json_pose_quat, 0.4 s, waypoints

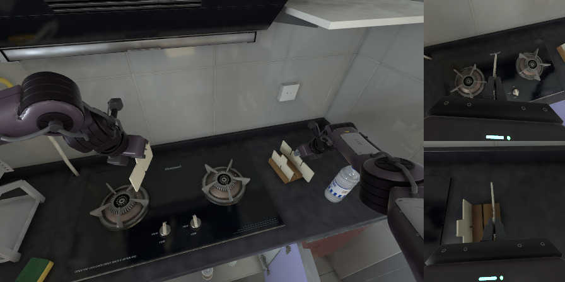R 732 -398 876, 48 18 -86, 35 -94 0, 3. L 508 214 1117, 50 -5 -87, -10 -100 0, 3. Base. Head 0 44. Camera 141 1 1524, 72 0 -69, 0 -100 0
{"right": {"position": [0.732, -0.398, 0.876], "rotation": [0.047, -0.949, -0.173, -0.259], "gripper": 0.003}, "left": {"position": [0.508, 0.214, 1.117], "rotation": [0.011, 0.965, -0.049, 0.259], "gripper": 0.003}, "base": [0.000, 0.000, 0.000], "head": [0.000, 0.760]}

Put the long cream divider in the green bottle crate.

{"right": {"position": [0.727, -0.397, 0.956], "rotation": [0.043, -0.952, -0.155, -0.261], "gripper": 0.000}, "left": {"position": [0.507, 0.212, 1.118], "gripper": 0.000}, "head": [0.001, 0.760]}
